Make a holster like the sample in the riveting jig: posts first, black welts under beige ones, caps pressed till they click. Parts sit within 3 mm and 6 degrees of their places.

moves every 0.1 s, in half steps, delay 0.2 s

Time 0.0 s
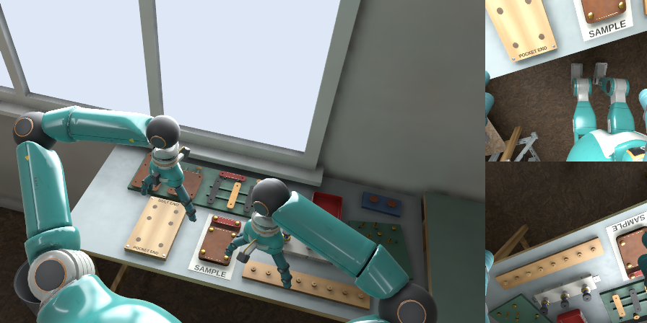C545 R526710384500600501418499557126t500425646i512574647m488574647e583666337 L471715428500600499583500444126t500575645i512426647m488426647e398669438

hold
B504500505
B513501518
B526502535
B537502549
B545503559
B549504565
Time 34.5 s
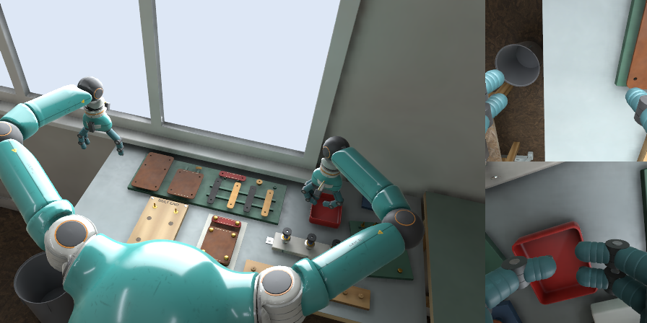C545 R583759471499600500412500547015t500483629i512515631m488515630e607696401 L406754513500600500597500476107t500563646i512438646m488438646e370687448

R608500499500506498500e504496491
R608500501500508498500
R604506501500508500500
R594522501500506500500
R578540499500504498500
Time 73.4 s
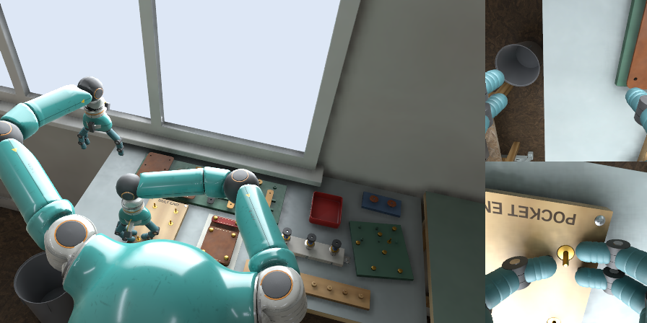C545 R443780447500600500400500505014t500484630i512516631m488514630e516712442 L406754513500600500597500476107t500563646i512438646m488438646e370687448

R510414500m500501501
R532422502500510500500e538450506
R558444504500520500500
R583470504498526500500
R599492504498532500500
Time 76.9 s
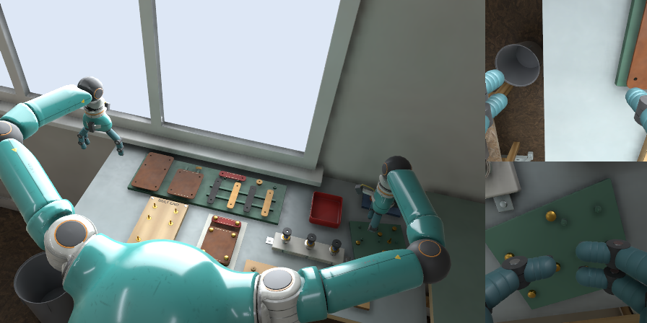C545 R622759454499600500541501591015t500483630i512516631m488515631e615695381 L406754513500600500597500476107t500563646i512438646m488438646e370687448

R541558500500514498500
R516562501
R504550501
R500534500
R500520500
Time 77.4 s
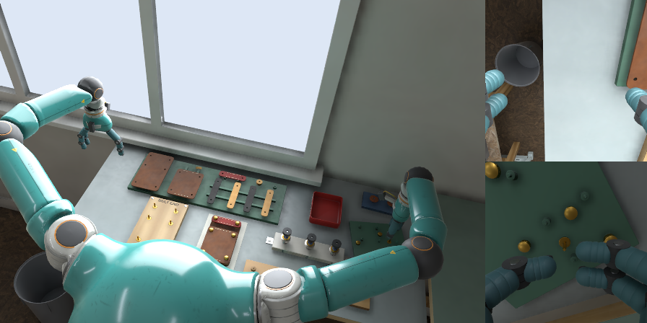C545 R637770455500600500556500583015t500483630i512516631m488515631e614700385 L406754513500600500597500476107t500563646i512438646m488438646e370687448

R500510500
hold
hold
hold
hold
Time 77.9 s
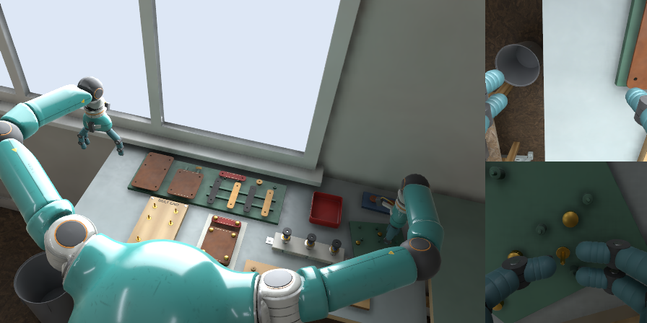C545 R637776455500600500556500583015t500483630i512516631m488515631e614702386 L406754513500600500597500476107t500563646i512438646m488438646e370687448

hold
R498508500
R496520499
R496526497
R498526500
R498520500
R500510500
R500504500
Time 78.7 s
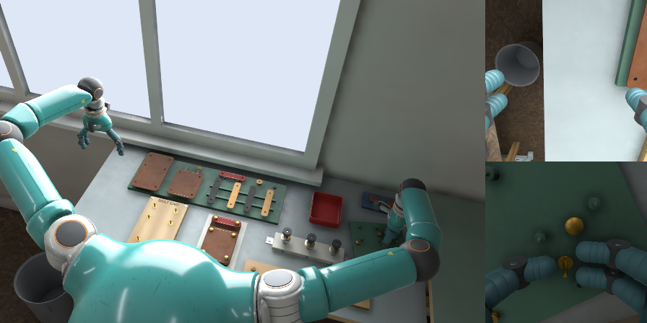C545 R637780455500600500556500583015t500483630i512516631m488515631e614704386 L406754513500600500597500476107t500563646i512438646m488438646e370687448

hold
R500502500t500505500i500495500m500495500
hold
Rt500501500i500499500m500499500
Rt500502499i500499499m500499499
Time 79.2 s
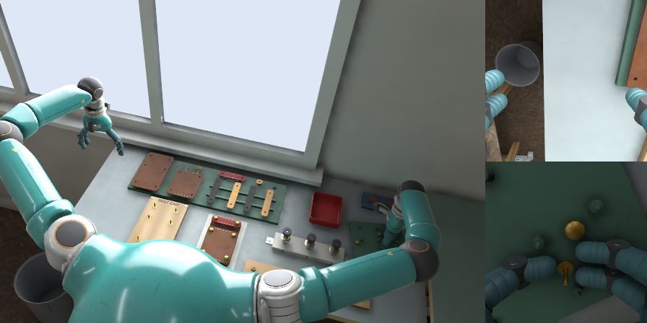C545 R637782455500600500556500583013t500484629i512515630m488514631e614704386 L406754513500600500597500476107t500563646i512438646m488438646e370687448

Ri500499499m500498499
Rt500502499
hold
R500502500t500502499i500499500
hold
hold
Rm500497499
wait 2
R500488500
R500470500
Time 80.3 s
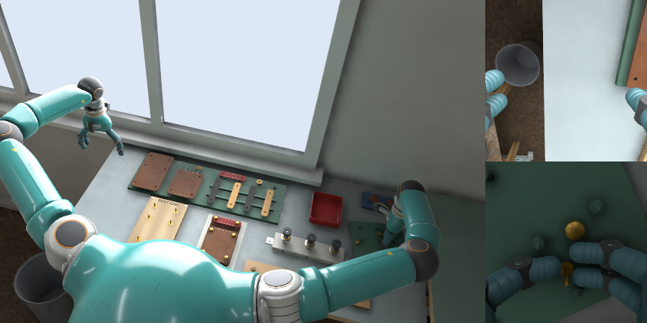C545 R637782455500600500556500583007t500487629i512511630m488512630e614705386 L406754513500600500597500476107t500563646i512438646m488438646e370687448

R502440500m500498499
R498418500
R480414500500496500500
R458426498500488500500
R432454494500478502500
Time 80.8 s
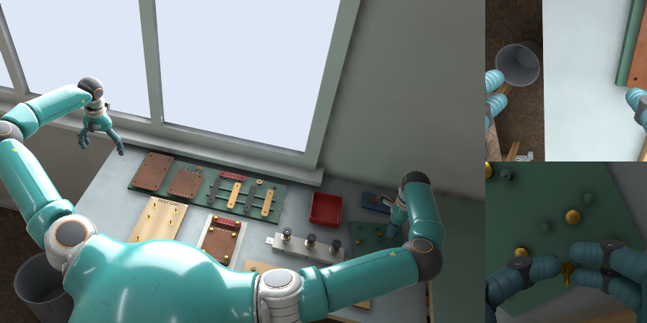C545 R637770455500600500556500583007t500487629i512511630m488512630e614700384 L406754513500600500597500476107t500563646i512438646m488438646e370687448

R408480492500470502500
R396494491500466500500
R394498491500466500500
R392500490498466502500e497490504
R392500490498468502500
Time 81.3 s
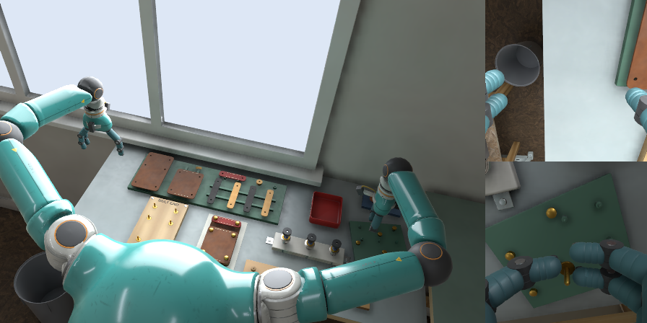C545 R616759453501600501536499593007t500488629i512511630m488512631e615695378 L406754513500600500597500476107t500563646i512438646m488438646e370687448

R391500492500466502500
R394500491500466502500
R394500491500468502500
R392500490500468502500
R392500490500466502500e487504546
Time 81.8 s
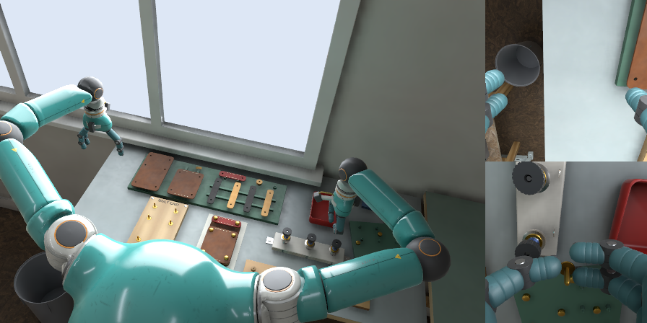C545 R586759451501600500504500600007t500488629i512511630m488512631e614694382 L406754513500600500597500476107t500563646i512438646m488438646e370687448

R394500491500466502500e481502555
R394500491500466502500
R394500491500466502500
R392500490500466502500
R392498490500468502500
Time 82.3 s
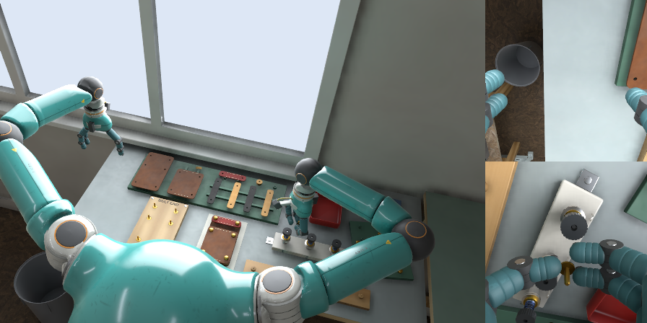C545 R557759448500600500472500596007t500488629i512511630m488512631e610696396 L406753513500600500597500476107t500563646i512438646m488438646e370687448

R394500491500468500500e445508581
R394500491500466500500e435502581
R392500490500466502500e427502577
R393498493500466502500
R394500491500468500500
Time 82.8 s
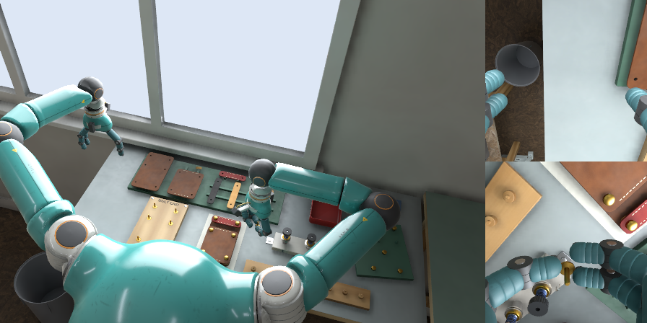C545 R527759445501600500443500582007t500488629i512511630m488512631e596698418 L406754513500600500597500476107t500563646i512438646m488438646e370687448

R394500491500468500500
R394500491500466502500
R394500491500466502500
R392500490500466502500
R394500491500466500500e396496530
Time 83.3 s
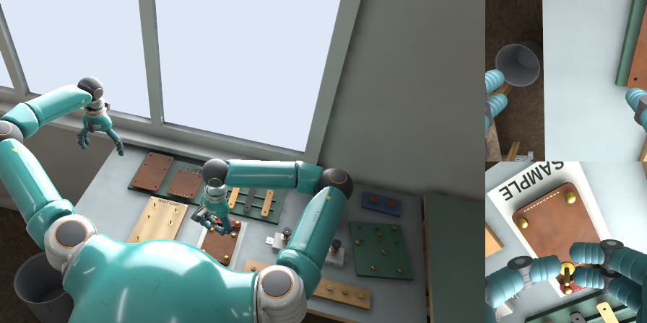C545 R497759443500600500420500560007t500488629i512511630m488512631e571700436 L406754513500600500597500476107t500563646i512438646m488438646e370687448

R396504491502466500500e396496522
R400510492502468502500e403504513
R420532492500476502500
R446556495500484502500
R474570499
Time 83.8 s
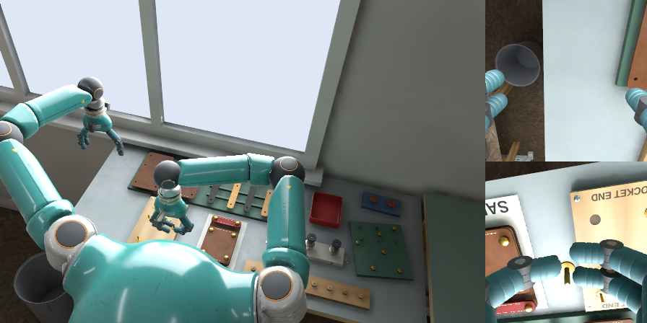C545 R467760440501600500405501531007t500488629i512511630m488512631e542701444 L406754513500600500597500476107t500563646i512438646m488438646e370687448

R492568500
R498552498
R500534498
R500520500
R502512500
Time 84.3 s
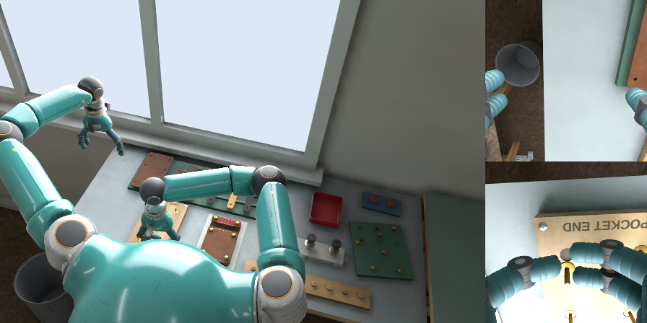C545 R460776439500600500403500524007t500488629i512511630m488512631e534711444 L406754513500600500597500476107t500563646i512438646m488438646e370687448

hold
R500500500t500501500m500497498
hold
R500500500500498500500
R500500500
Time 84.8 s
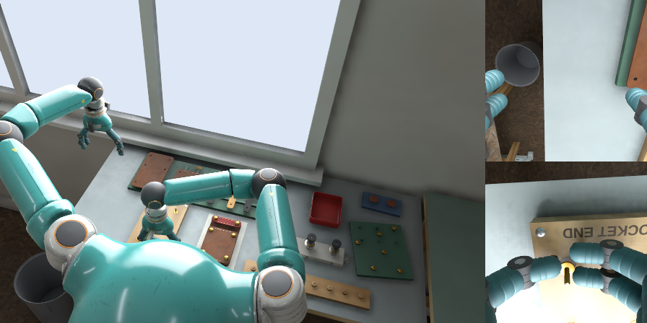C545 R460779439500600500403500525007t500487629i512511630m488512630e534712444 L406754513500600500597500476107t500563646i512438646m488438646e370687448

hold
hold
R498504500
R496506499
R498506500
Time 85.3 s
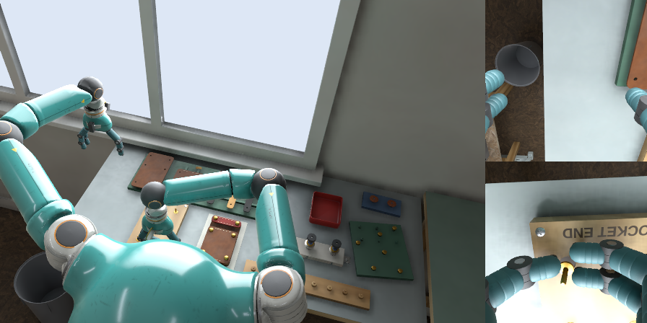C545 R460779439500600500403500524007t500487630i512511630m488512630e534712444 L406754513500600500597500476107t500563646i512438646m488438646e370687448

R500504500
hold
R500502500m500499500
Rt500501500
Rt500499500i500501500m500501500
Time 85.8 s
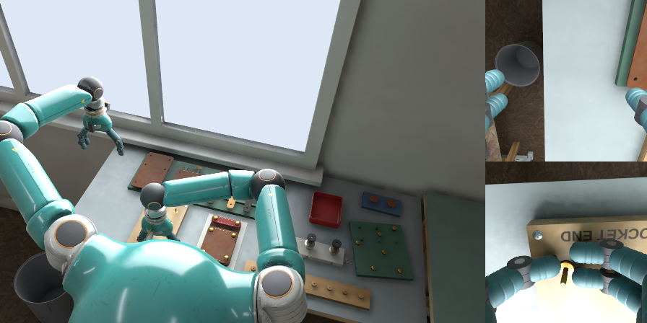C545 R459780439500600500403500524007t500487630i512511630m488512630e534713444 L406754513500600500597500476107t500563646i512438646m488438646e370687448

Rt500497500i500503500m500502500
Rt500496500m500503500
Rm500502500
hold
Ri500501500
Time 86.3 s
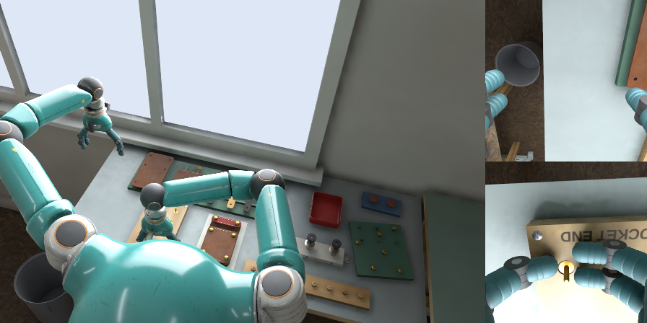C545 R459780439500600500403500524013t500484630i512514630m488514630e534713444 L406754513500600500597500476107t500563646i512438646m488438646e370687448

hold
Ri500501501m500501500
Ri500501501
hold
hold
Ri500501500
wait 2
R500482500 L516502501
R500458502 L536506501
R502432502e500454502 L563510502
R507416506t500496499i500504500m500504500 L583514502500498500500
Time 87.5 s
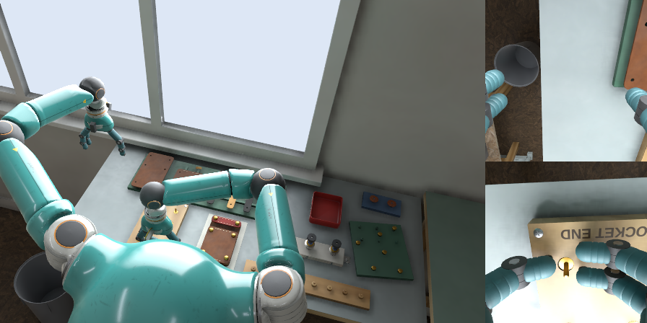C545 R459778439500600500403500524015t500483630i512516631m488515630e534713444 L408754513500600500597500476107t500563646i512438646m488438646e370687449

R525422519t500493499i500507500m500508500 L593514502
R546440534t500493500i500507500 L595514503502498500500
R566466548 L591518502e553502533
R578488557 L583522502500498498500e553504531
R581498561 L563530502e540508522
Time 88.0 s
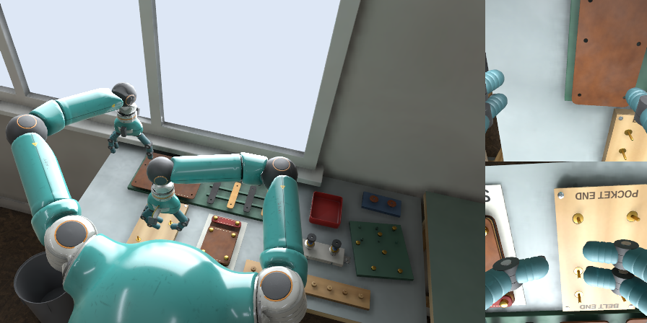C545 R467759445500600500403500524028t500477629i512522631m488522630e540701444 L432758514499600500597501478107t500563646i512438646m488438646e381688457

R581500561 L540536502
R582500561 L520530502
R581500561 L506522499
R582500559 L500514500
R582498559 L500510500
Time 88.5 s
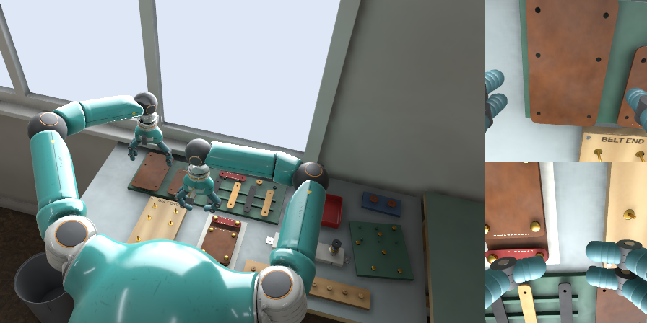C545 R489758462500600500403500524031t500475630i512523631m488523630e560701441 L444766514500600500598500478107t500563646i512438646m488438646e391691463

R583498562e540492482
R583498562e536494483
R580498559e529500486
R574500556
R564498548
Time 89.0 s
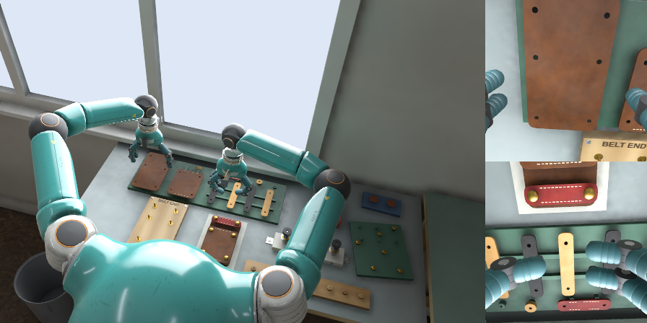C545 R512757478499600499403500524031t500475630i512523631m488523630e573701435 L444768514500600500598500478107t500563646i512438646m488438646e392692463

R554502537
R537500528
R523500519
R512500511
R507500506
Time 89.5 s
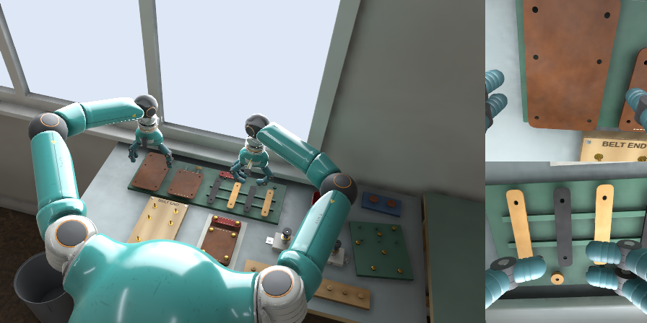C545 R527757489499600500403500524031t500475630i512523631m488523630e577702433 L444768514500600500598500478107t500563646i512438646m488438646e392692463

hold
hold
hold
L500514500
L502528500500502500500
L502538500
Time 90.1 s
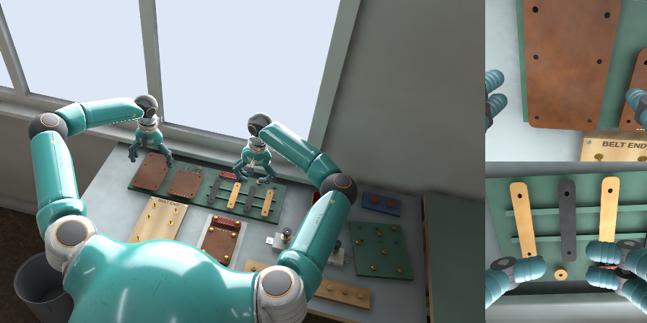C545 R529757490500600500403500524031t500475630i512523631m488523630e577702433 L444768514500600500598500478107t500563646i512438646m488438646e392692463

L502542500500502500500
L502536500
L502526500
L500516500
L500510500
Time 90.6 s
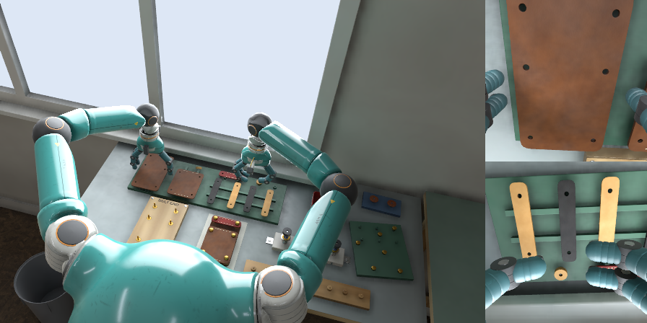C545 R528757490500600500403500524031t500475630i512523631m488523630e577702433 L445777514500600500597500477107t500563646i512438646m488438646e393696465

hold
hold
Lt500495500i500505500m500505500
Lt500494500
Li500505500m500505500
Li500506500m500506500
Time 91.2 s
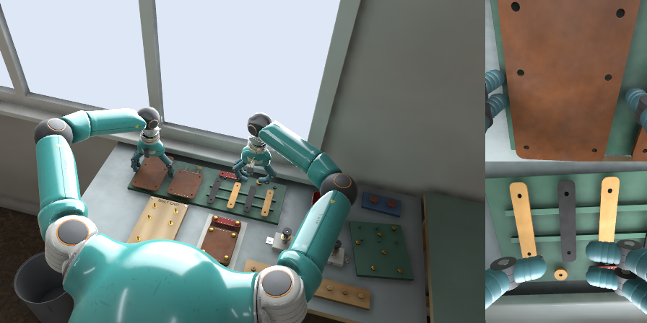C545 R528757490500600500403500524031t500475630i512523631m488523630e577702433 L445779514500600500597499477103t500561646i512441646m488441646e393698465

Li500506500m500506500
Lt500498500i500506500m500506500
Lt500501500i500501500m500501500
Lt500496501i500503501m500503501
Lt500491501i500506501m500506501
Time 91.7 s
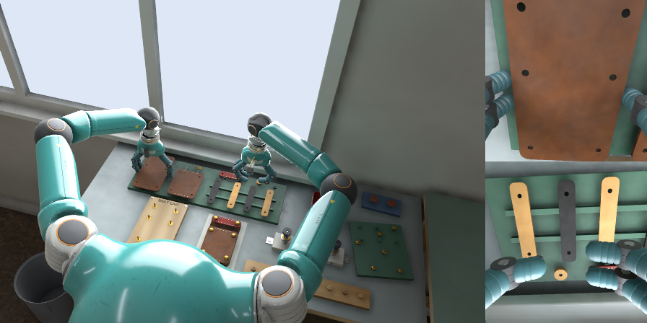C545 R528757490500600500403500524031t500475630i512523631m488523630e577702433 L445779514501600500597499477094t500558646i512447646m488447646e393697465

Lt500487501i500509501m500509501
hold
Lt500487500i500510500m500510500
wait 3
L498488498
L499474496
L501460486
L504456470
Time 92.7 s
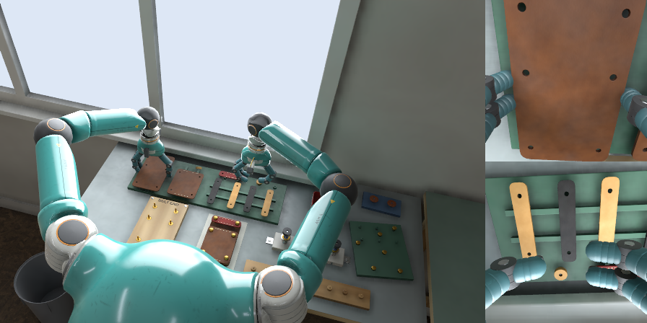C545 R528757490500600500403500524031t500475630i512523631m488523630e577702433 L445779514500600500597500477091t500556645i512448647m488448647e393697465

L509472445
L516492420
L519500406500502502500e477478483
L520500402
L522500400
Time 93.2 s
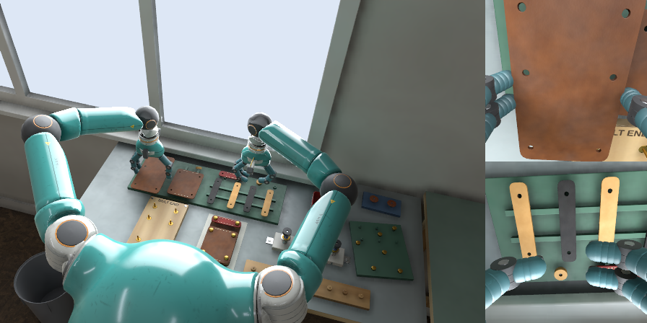C545 R528757490500600500403500524031t500475630i512523631m488523630e577702433 L447771502500600500597500477091t500556645i512448647m488448647e387692461

L520500400
L520500402
L521502408
L518502420e508488502
L513504437
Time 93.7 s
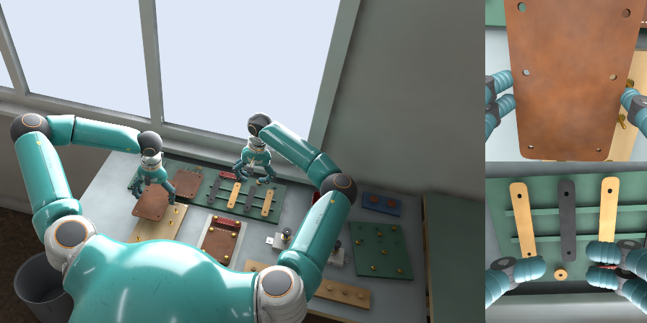C545 R528757490500600500403500524031t500475630i512523631m488523630e577702433 L452771471499600500597501476091t500556645i512448647m488448647e383688459

L508510461
L504516480
L502516492
L500510498
L502504500500500498500
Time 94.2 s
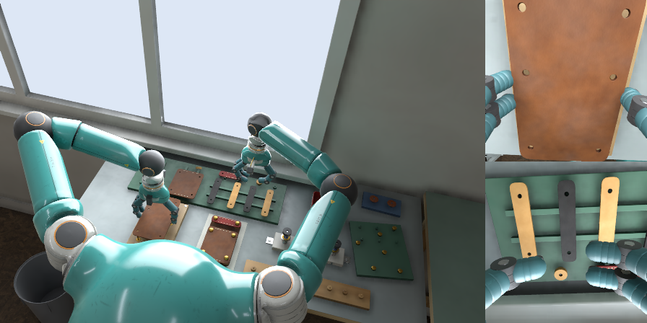C545 R528757490500600500403500524031t500475630i512523631m488523630e577703433 L455773459499600500597501476091t500556645i512448647m488448647e386688460

hold
hold
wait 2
L499500496
L498500491
L498500491
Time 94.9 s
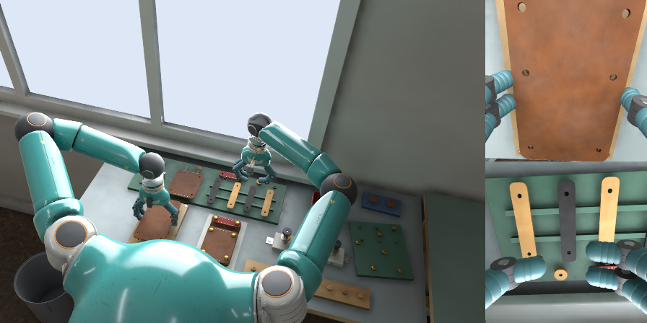C545 R529757490500600500403500524031t500475630i512523631m488523630e577703433 L455774459500600500597500476091t500556645i512448647m488448647e385689460

L499500494
hold
hold
hold
hold
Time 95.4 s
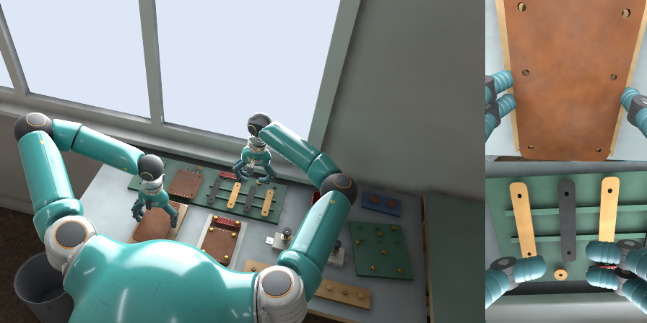C545 R528757490500600500403500524031t500475630i512523631m488523630e577703433 L455774457500600500597500476091t500556645i512448647m488448647e385689460

hold
L500500500500498502500
hold
L500502500
L500504500
L500506500
L500506500
L500508500
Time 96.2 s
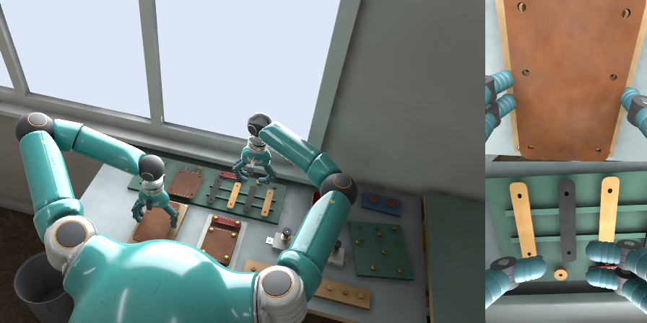C545 R528757490500600500403500524031t500475630i512523631m488523630e577703433 L455775457499600500597501477091t500556645i512448647m488448647e386689460

L500510500
L500510502
L500508502
L500506500
hold
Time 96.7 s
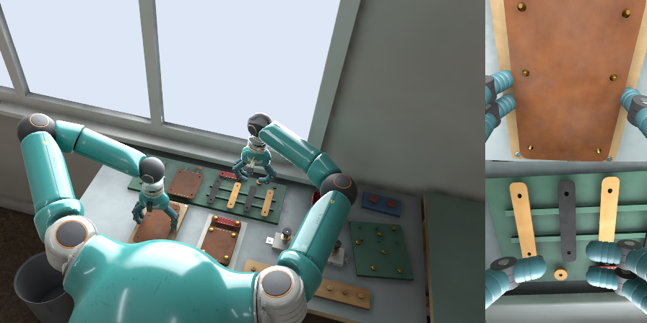C545 R528757490500600500403500524031t500475630i512523631m488523630e577703433 L455777457499600500597501477091t500556645i512448647m488448647e386690461

hold
R500518498 Lt500490501i500507500m500507500
R499536496 Lt500497500i500502500m500502500
R497550493e505518497 Lt500501500i500499500m500499500
R497554493 L500496500t500502500i500498500m500498500
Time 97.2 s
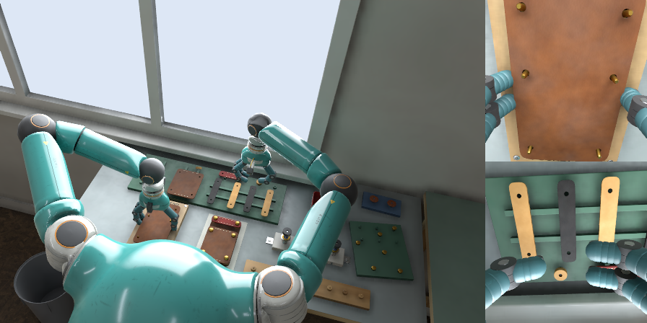C545 R529760490500600500403500524031t500475630i512523631m488523630e577705433 L455778457499600500597501477091t500556645i512448647m488448647e386691461

R499544496 L500478500t500503500i500497500m500497500
R498532498 L498456502t500504500i500496500m500496500
R498516498 L492432509t500505500i500493500m500493500
R500510498 L484422519t500501500i500496500m500496500
L464440546t500502500i500495500m500495500
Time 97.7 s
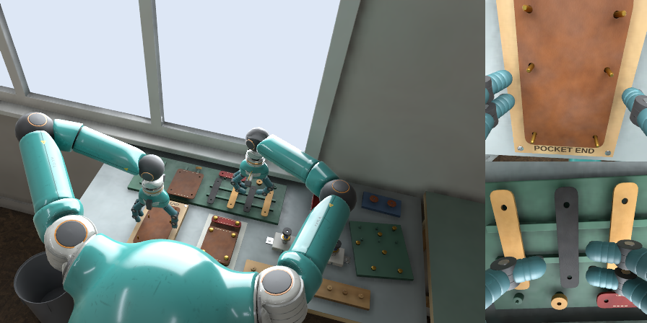C545 R528771489500600500403500524031t500475630i512523631m488523630e577709433 L454771458499600500597501477100t500561645i512444647m488444647e384686458

L445466571t500501500e452488464
L434486583498500500500
L432496584
L432500584
L432498586
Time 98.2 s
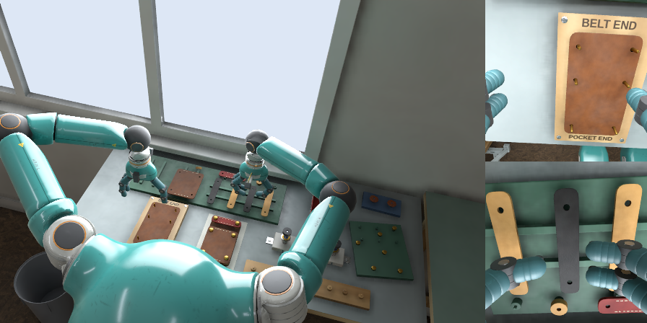C545 R528772489500600500403500524031t500475630i512523631m488523630e578710433 L444760472500600500597500477108t500563645i512438647m488438647e374684451

L431498588502502500500
L432500586
L432498584e502502502
L435498581
L445498572
